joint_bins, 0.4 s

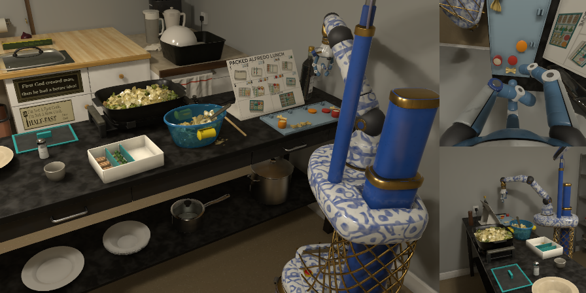R joints -28 37 -49 70 27 84 -17, 584 -1 1054, -1 0 -100, 100 -1 -1, 31, tips 0 29 103, 18 10 146, -18 10 147. Torso joints 493. Base. Camera -1192 708 1690, 86 -10 -50, -11 -99 2

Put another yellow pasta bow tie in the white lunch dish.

129 136 120 133 138 120 172 56 128 128 128 128 128 128 128 128 128 128 128 128 128
